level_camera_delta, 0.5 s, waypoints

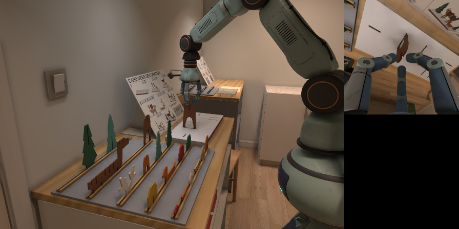R 82 260 1105, 0 100 0, 36 0 93, 21, tips 0 -19 146, 15 9 146, -16 9 147. Base. Camera 422, 0 29 96, 100 0 0

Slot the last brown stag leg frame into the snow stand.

R434470444500435501501t500500500i500500500m500500500 B500500500
